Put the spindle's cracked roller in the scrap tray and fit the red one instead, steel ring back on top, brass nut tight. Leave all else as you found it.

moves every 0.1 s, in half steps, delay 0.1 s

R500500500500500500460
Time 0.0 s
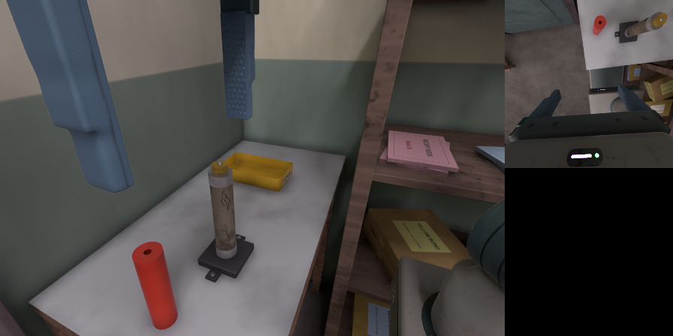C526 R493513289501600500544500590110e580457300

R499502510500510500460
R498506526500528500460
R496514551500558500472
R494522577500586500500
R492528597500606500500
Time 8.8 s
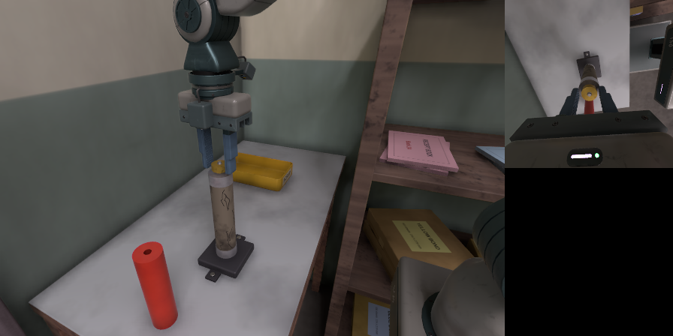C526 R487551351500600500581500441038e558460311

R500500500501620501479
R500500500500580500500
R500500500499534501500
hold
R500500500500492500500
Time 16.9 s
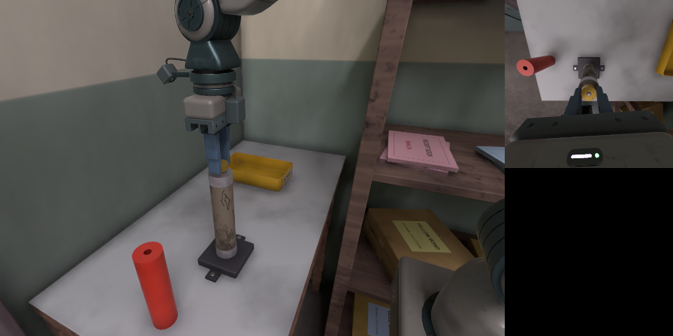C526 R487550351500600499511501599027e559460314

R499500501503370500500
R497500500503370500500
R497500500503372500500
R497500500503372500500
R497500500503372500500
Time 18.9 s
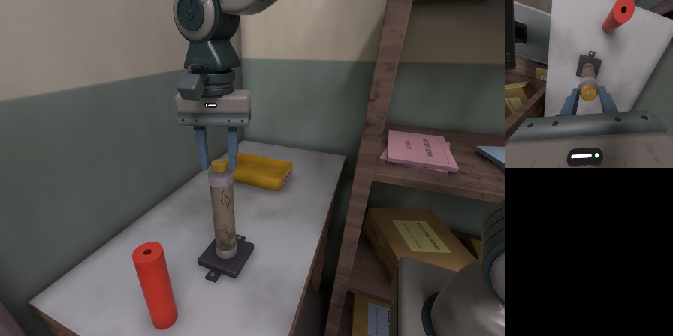C526 R487550351500600500402500519038e560460315

R499500499500628500500
R500500500500628500500
R501500501500628500500
R500500500500628500500
R500500500500628503500
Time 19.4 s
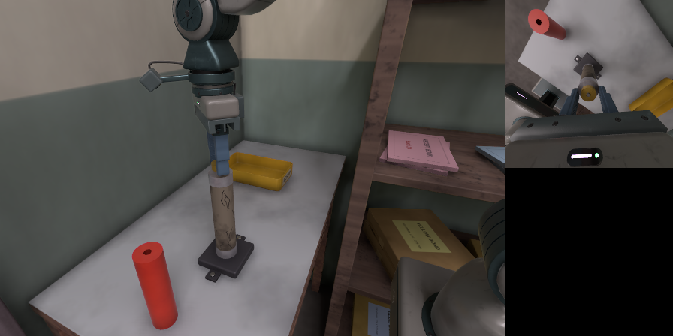C526 R487550351501600500485500599038e559460314

R500500500500630503500
R501500499500630500500
R500500500500628500500
R500500500500628500500
R500498500500628503500
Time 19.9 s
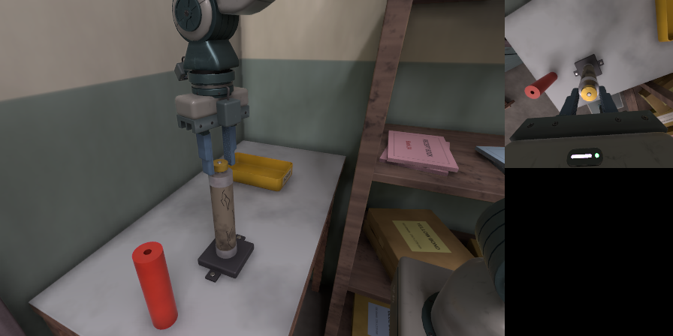C526 R487551351501600501582499557038e559460312

R500500500500628503500
R500500500499628501500
R500500500500628500500
R500500500500628500500
R500500500501628501500
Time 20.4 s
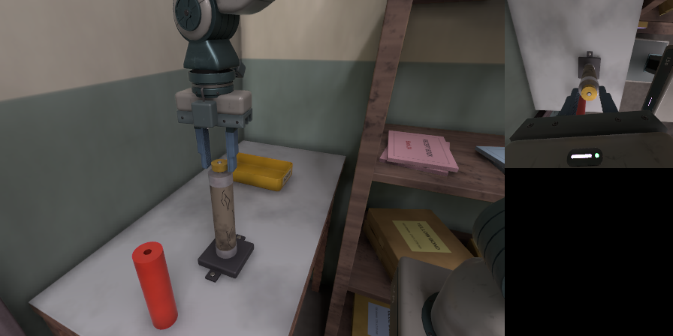C526 R487550351501600500587500451038e558460311

R500500500500628503500
R500500500500620503479
R500500500500580500500
hold
R500500500500506500500
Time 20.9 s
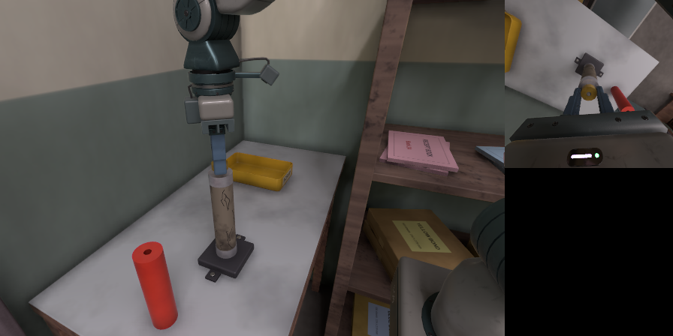C526 R487550351501600500515500401029e557460310

hold
hold
R500498500500450500500
R500498500500400500500
R500498500500374500500
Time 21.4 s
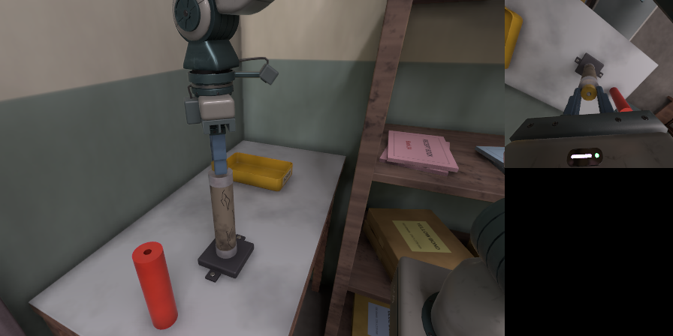C526 R487550351500600500545500411029e558460310

R500498500501372499500
R500498500501372499500
R499498501500372497500
R499498501500370497500
R499498501500370497500
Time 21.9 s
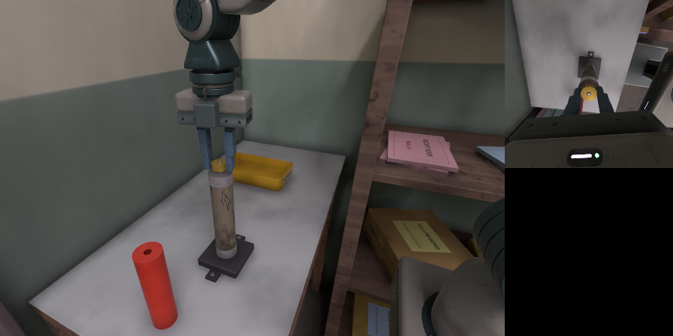C526 R487550351500600500599500490029e558460311

R499498501501372499500
R499498501501372499500
R499498501501372499500
R499498501501370499500
R499498501501370499500
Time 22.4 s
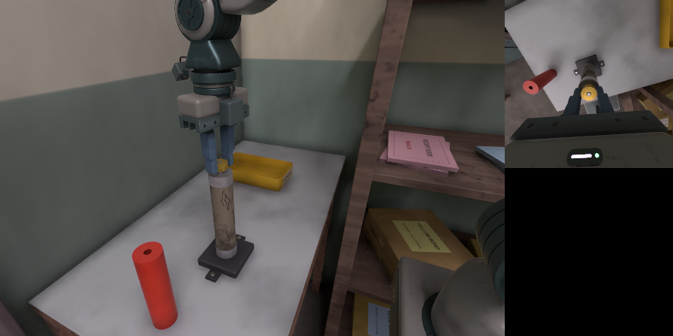C526 R487550351500600500542500591029e559460313

R499498501501372499500
R497498500501372499500
R497498500501372499500
R497498500503372500500
R497498500503372500500
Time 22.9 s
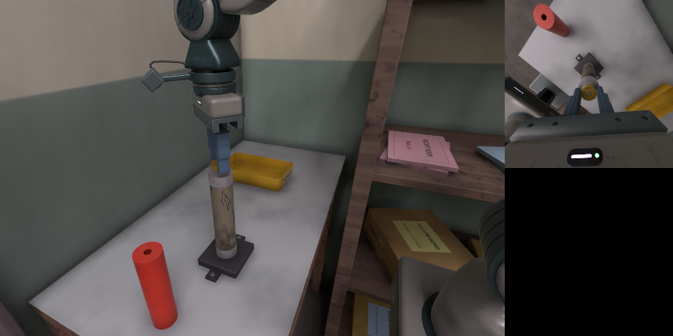C526 R487550351500600500437501578029e560460314

R497498500503370500500
R497498500500370500500
R499498499500372500500
R499498499500372500500
R499498499500372500500
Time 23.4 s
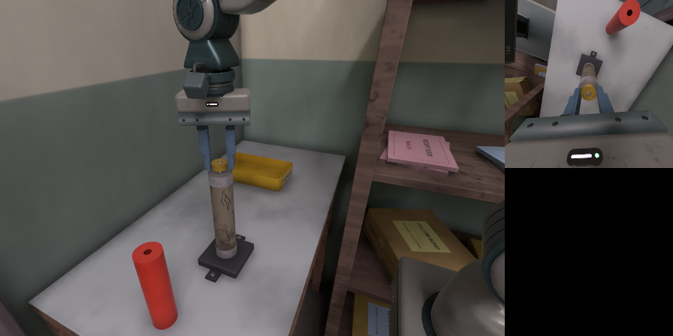C526 R487550351501600500403501477029e560460316

R499498499500380500510
R500498500500420500509
R500500500500466500500
hold
R500500500500508500500
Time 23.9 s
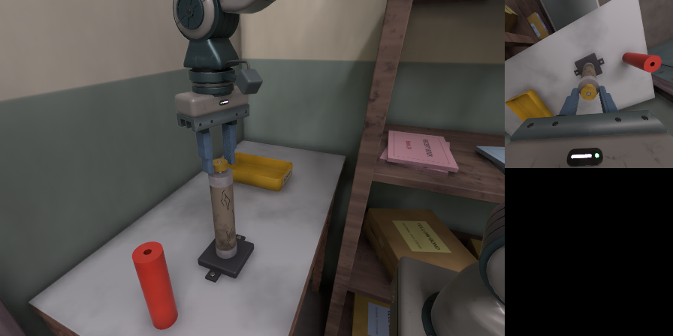C526 R487550351500600500431500428038e561460316

R500500500500550500500
R500500500500596500500
R500500500500624500500
R500500500500628500500
R500500500501628501500
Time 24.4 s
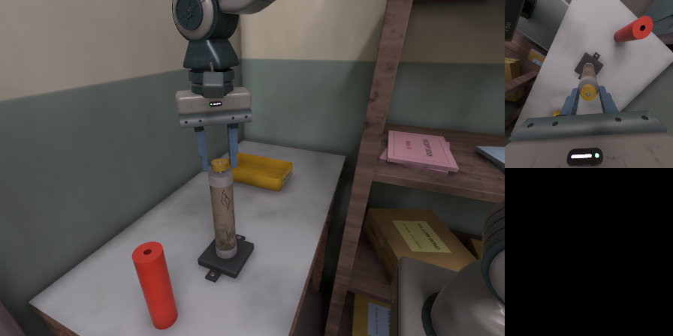C526 R487550351501600500400501496038e560460315

R500500500501628501500
R501500499500628500500
R500500500499628501500
R500502500499628501500
R500502500500630500500
